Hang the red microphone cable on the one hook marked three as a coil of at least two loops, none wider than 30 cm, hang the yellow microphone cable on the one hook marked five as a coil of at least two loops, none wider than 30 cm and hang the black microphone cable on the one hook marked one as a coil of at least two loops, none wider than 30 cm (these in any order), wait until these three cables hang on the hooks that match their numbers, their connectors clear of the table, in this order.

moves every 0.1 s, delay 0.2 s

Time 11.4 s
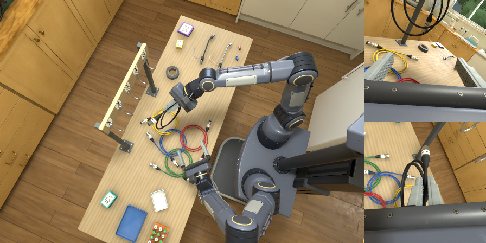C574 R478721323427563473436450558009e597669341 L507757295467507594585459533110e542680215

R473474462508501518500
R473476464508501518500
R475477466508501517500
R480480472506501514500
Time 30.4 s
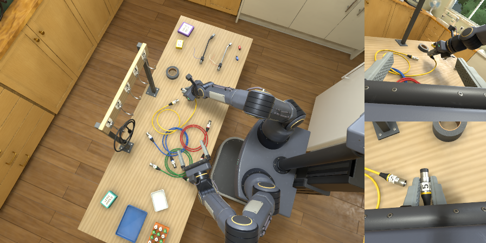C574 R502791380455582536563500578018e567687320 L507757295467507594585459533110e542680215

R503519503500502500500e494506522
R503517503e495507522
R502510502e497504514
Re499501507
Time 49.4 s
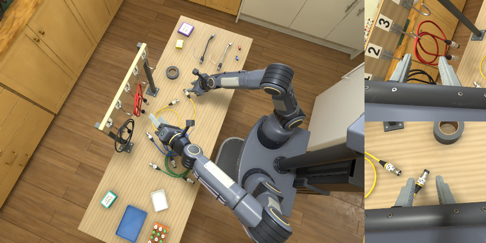C574 R509784382449582526546500589037e581676338 L471713317439533572555583508047e560670221

hold
hold
hold
hold
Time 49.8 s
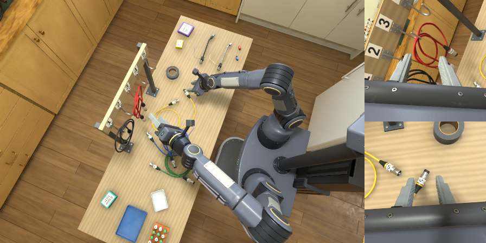C574 R509784382449582526546500589037e581676338 L471713317439533572555583508047e560670221

hold
hold
hold
hold
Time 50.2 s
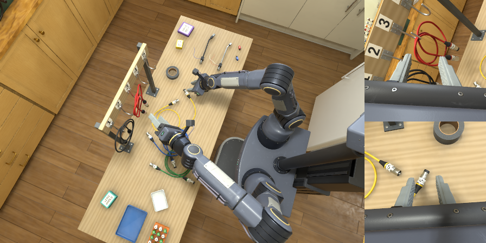C574 R509784382449582526546500589037e581676338 L471713317439533572555583508047e560670221

hold
hold
hold
hold
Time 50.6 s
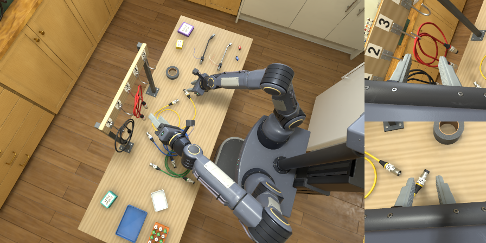C574 R509784382449582526546500589037e581676338 L471713317439533572555583508047e560670221

hold
hold
hold
hold
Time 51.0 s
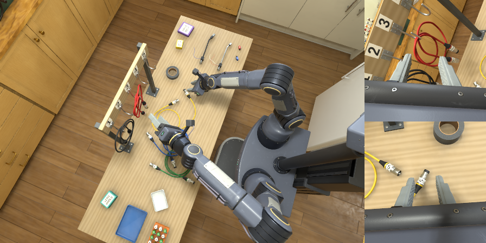C574 R509784382449582526546500589037e581676338 L471713317439533572555583508047e560670221

hold
hold
hold
hold
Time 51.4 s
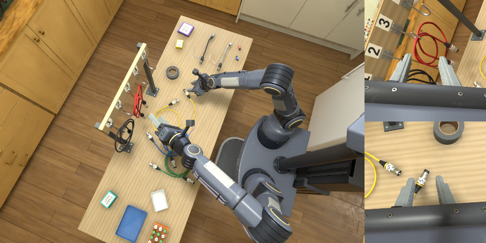C574 R509784382449582526546500589037e581676338 L471713317439533572555583508047e560670221

hold
hold
hold
hold
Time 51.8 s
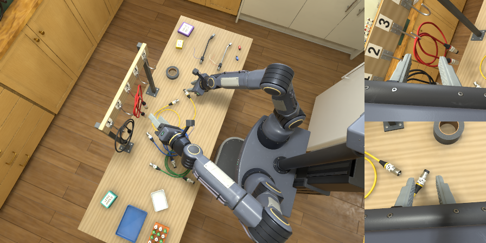C574 R509784382449582526546500589037e581676338 L471713317439533572555583508047e560670221

hold
hold
hold
hold
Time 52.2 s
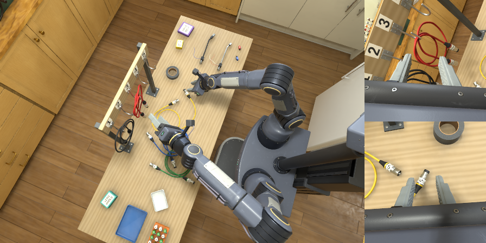C574 R509784382449582526546500589037e581676338 L471713317439533572555583508047e560670221

hold
hold
hold
hold
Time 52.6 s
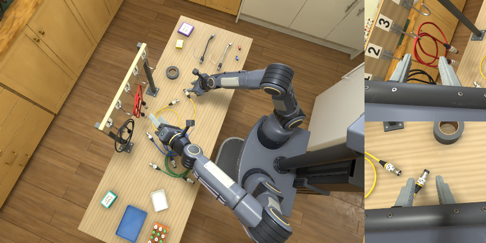C574 R509784382449582526546500589037e581676338 L471713317439533572555583508047e560670221

hold
hold
hold
hold
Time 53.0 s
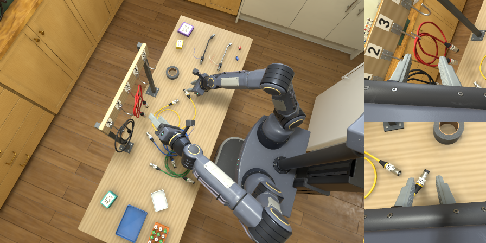C574 R509784382449582526546500589037e581676338 L471713317439533572555583508047e560670221

hold
hold
hold
hold
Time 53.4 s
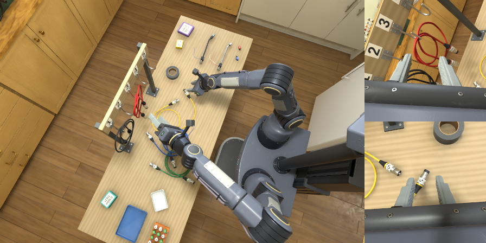C574 R509784382449582526546500589037e581676338 L471713317439533572555583508047e560670221

hold
hold
hold
hold
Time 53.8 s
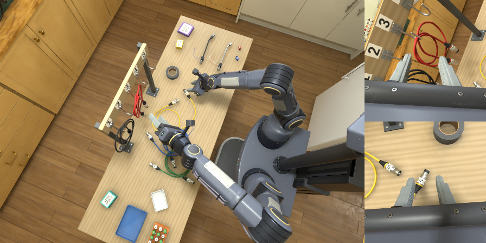C574 R509784382449582526546500589037e581676338 L471713317439533572555583508047e560670221

hold
hold
hold
hold
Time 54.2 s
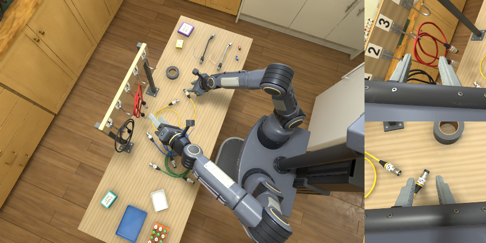C574 R509784382449582526546500589037e581676338 L471713317439533572555583508047e560670221

hold
hold
hold
hold
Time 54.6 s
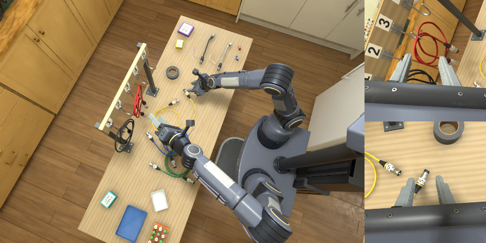C574 R509784382449582526546500589037e581676338 L471713317439533572555583508047e560670221

hold
hold
L508512492500497495500
L515526485500495490500
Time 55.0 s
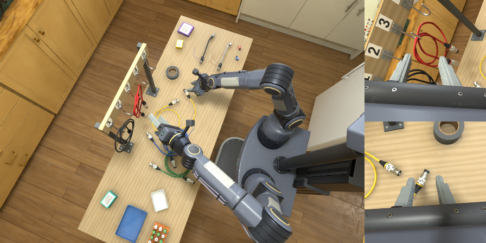C574 R509784382449582526546500589037e581676338 L471713317439533572555583508047e560670221

L520534480501494487500
R500500498 L521541476501492484500
R497501490500501500500 L522543475500491483500
R494501480500502500500 L523543477500492483500
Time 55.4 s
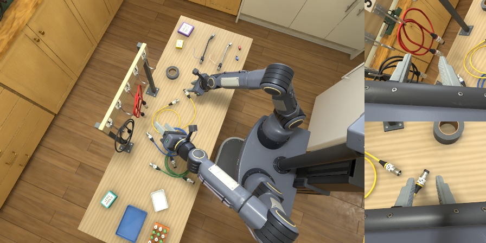C574 R509784382449582526546500589037e581676338 L477724310440542568566574513047e563669220

R493502475500503500500 L523544478500492483500
R493502474501503500500 L522544481500491483497
R493503475 L523544486500491483500
R493503475500502500500 L523544488500492483500
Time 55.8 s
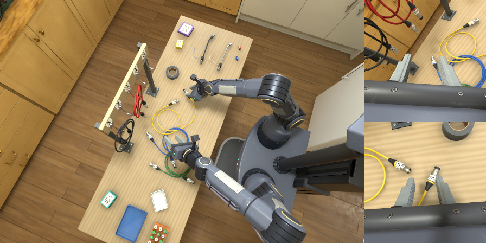C574 R506785374450582528548500587037e578677330 L486743300444556561580555523047e568668219

R493502476500503500500 L521542491500492483496
R492502474500502500500 L522543494500492483500
R492503475500502500500 L522542497501492483497
R493503475500503500497 L523543500501492483494
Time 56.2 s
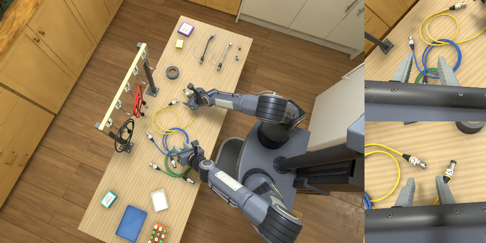C574 R502786363451582530551500586037e575682314 L495761296453569555588533533043e566668223

R493502475500503500500e499524455 L522541501500492484500
R493502475500502500500e500527455 L521539501500492484500
R493503475500502500500 L519533501500493486500
R494502479500502500500e502524468 L514524501500495490500
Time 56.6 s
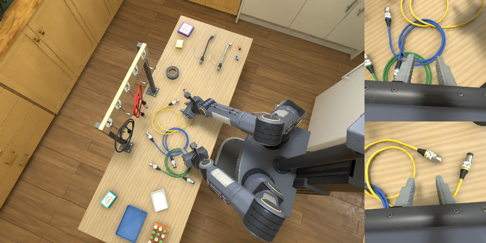C574 R498787351452582531555500584034e574693291 L505781296467580550588508546037e553672229

R497501487 L509513501
hold
L501500500500500500500
hold
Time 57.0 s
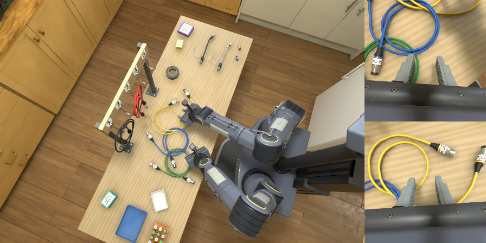C574 R496788345453582532556500583034e575699283 L509788296472583548587500550037e547674230

hold
L501499501
hold
R501499501
hold
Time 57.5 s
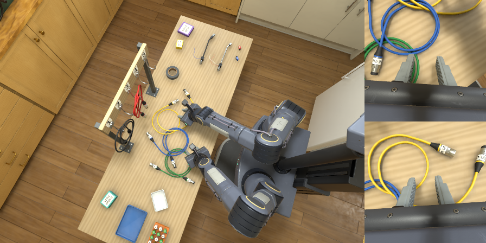C574 R496788345453582532556500583034e575699283 L509788296472583548587500550037e547675229

hold
R496509503e491510499
R490519506e483519500
R488523507
R489522506
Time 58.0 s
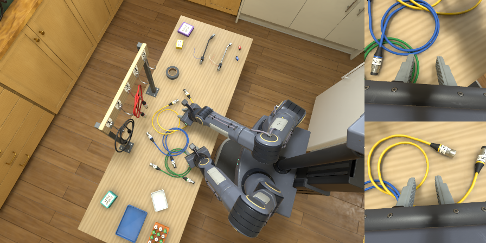C574 R495791346453582532556500583034e571703283 L509788296472583548587500550037e547675230

R492520504
R496517503
R499515501
R501512500
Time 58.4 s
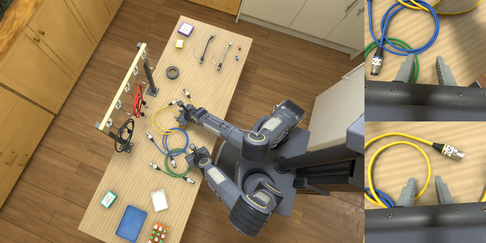C574 R491799348453582532556500583034e566707285 L509788296472583548587500550037e547674230

R501507500
hold
hold
hold
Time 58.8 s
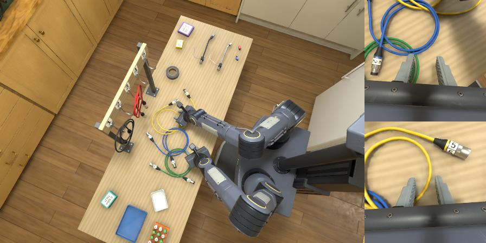C574 R490804348452582532556500583034e564708288 L509788296472583548587500550037e547674230

R501502500500500500467
hold
hold
hold
R502502502500500499500
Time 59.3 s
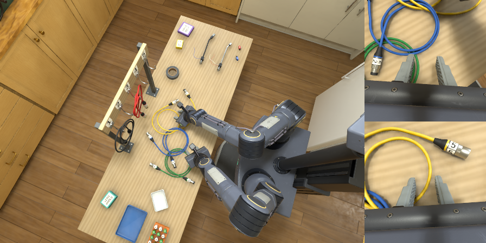C574 R490804348452582532556500583034e564708288 L509788296472583548587500550037e547675230

hold
hold
hold
R503498503500499500500
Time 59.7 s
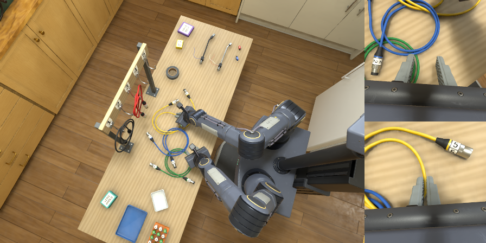C574 R490804347452582532556500583005e564708288 L509788296472583548587500550037e547675230

R503492504501495500500
R501489503500491501500
R501492502500489502500e499469543
R501495502500487502500e499472546
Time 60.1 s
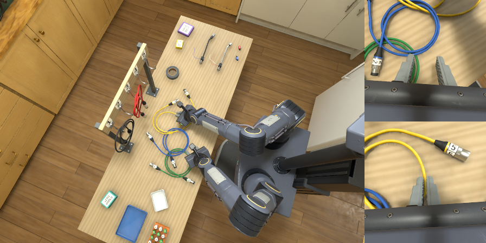C574 R490802349451582530552499585005e564705290 L509788296472583548587500550037e547675230

R503497503500486501500
R503497504500483501500
R503497503500481502500 L500499505
R502497503501481503500 L498499515
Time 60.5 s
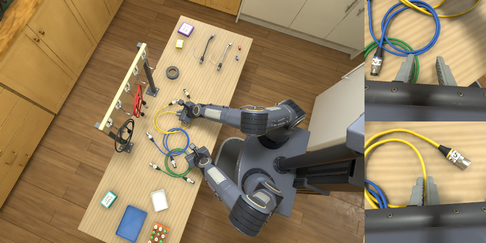C574 R491801350445581520535501594005e564695305 L509788296472583548587500550037e547674230

R503497504501482503500 L496500522
R503497504500482502500 L495500524
R504497503500482502500 L496499523
R504497503500482502500e492502515 L496499523
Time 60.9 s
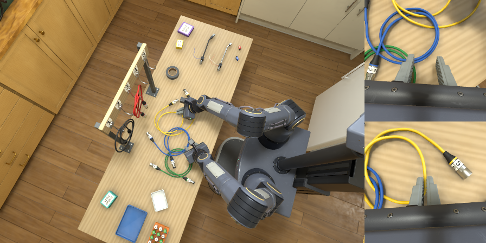C574 R491800351438578505509501600005e562697305 L507788302472583548587500550037e546674235

R503497503500484502500e493503514 L496499522
R503498502500486501500 L496499521
R503498502500490501500 L498499516
hold
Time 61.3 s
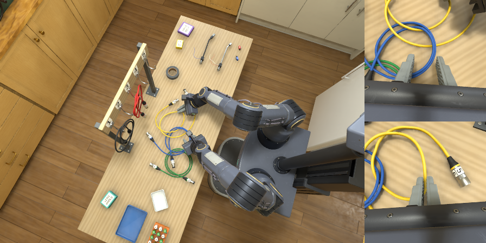C574 R492799352437577490484500599005e559698311 L505788312472583548587500550037e547675246

hold
hold
hold
hold
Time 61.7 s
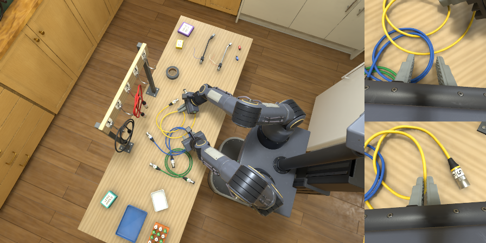C574 R493799352437576486478500598005e558698314 L505788315472583548587500550037e548675251

hold
hold
L505513502500503500496
L509525503500506500494
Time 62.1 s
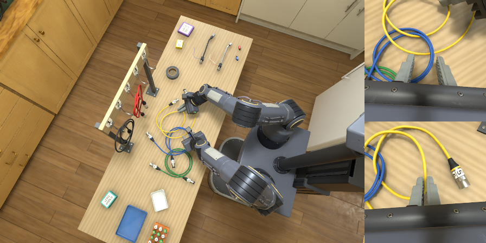C574 R493799352437577486478500598005e558698314 L505788315472583548587500550037e548675251

L508528502501505500500
L506524503501503500500
L504520503
L502517503501499500500
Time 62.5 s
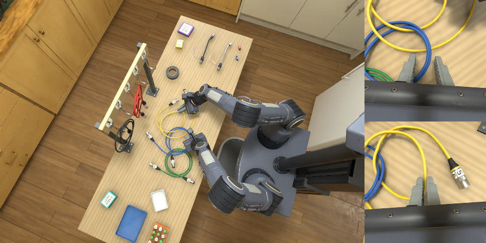C574 R492799352437577486478500598005e558698314 L507798316475583550589500545031e534683244

L499510505501495500500
L497504508500490500500
L496500512500486501500
L496500513500483500500
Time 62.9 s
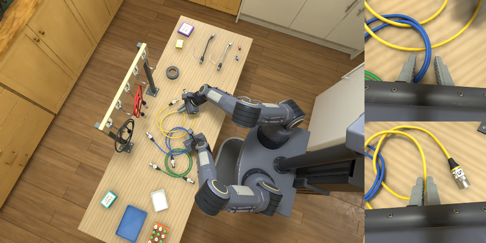C574 R492799352437577486478500598005e558698314 L507804318473583549587499549031e524693241

L494500513500482500500
L493499511500483500500
L495499508500486500500
L496499506500489500500
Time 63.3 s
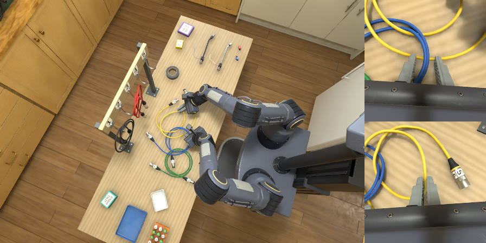C574 R493799352437577486478500598005e558698314 L505804323462583541573500568031e523694249

L498499503500494501500
hold
hold
L501499500500500500490
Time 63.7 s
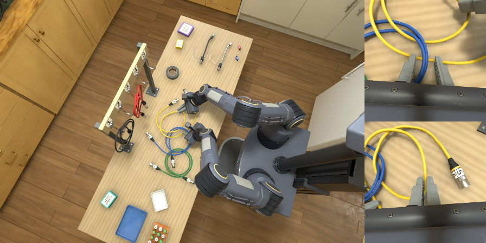C574 R493799352437577486478500598005e558698314 L503804325456582536563500577031e524695255

L501499500500500500490
L501500500500500500490
L501500500500500500469
hold
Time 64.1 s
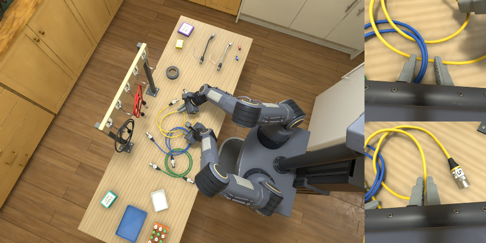C574 R493799352437577486478500598005e558698314 L503804325456583536563500577023e524695255

hold
hold
hold
hold
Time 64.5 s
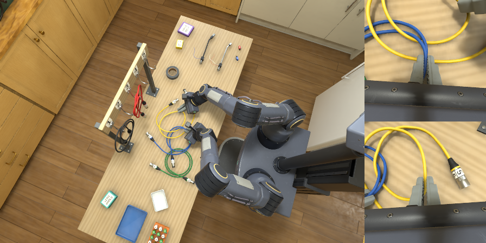C574 R493799352437577486478500598005e558698314 L503804325457583536563499577005e524695255

hold
L500494496
R501498501 L500489493
R504489507500499503500 L500486493
R507480514499499506500 L500487494
R509475518498500507500e507487514 L500491496
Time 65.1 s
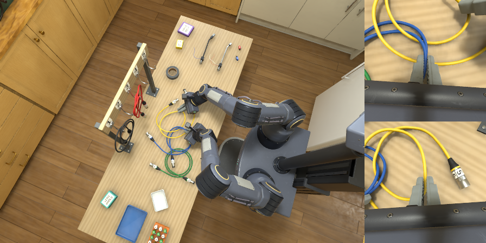C574 R493799353437577486478500598005e558698314 L503802324457583536563499577005e525693253

R509476518498500507500e507489513
R509475518499500507500
R509475518499500507500
R508474518498499506500
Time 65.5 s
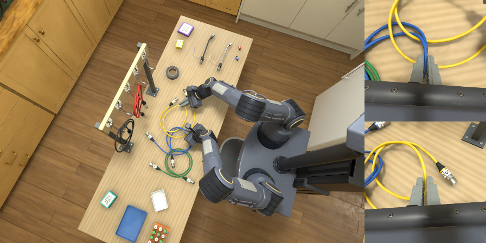C574 R496790359431570484478500597005e562692320 L503799322457583536563500577005e527690251

R508474518498499506500
R508473518499500506500e510489513
R508474516499500506500e510490510
R508474516499500506500e511490512
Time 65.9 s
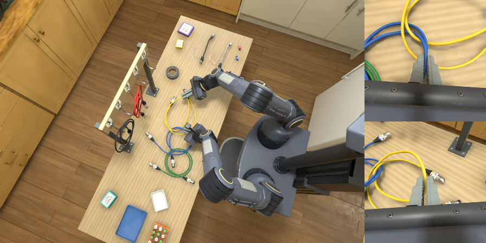C574 R499778368424562482477500597005e568685328 L503799322457583536563500577005e527690251

R508474517499500505500e512490513
R508473518499500505500e513490512
R508474516499500505500e513491511
R508475515499500504500e512492510
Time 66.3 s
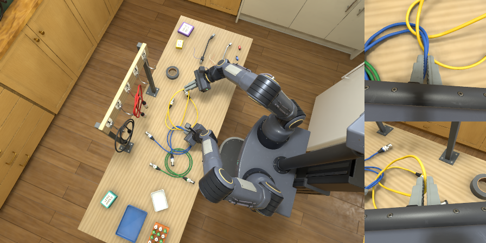C574 R502768374419556482477500597005e572682332 L503799322457582536563499577005e527690251

R507477513499500504500e510493509
R505486508
R502495503
hold
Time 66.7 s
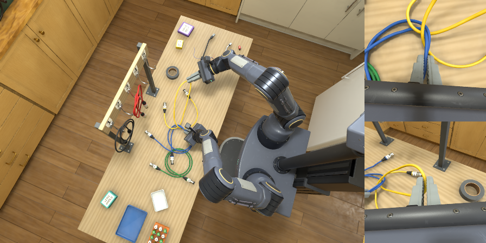C574 R505758380416551480477500597005e577678336 L503799323457582536564499577005e527690251

hold
hold
hold
R501499498
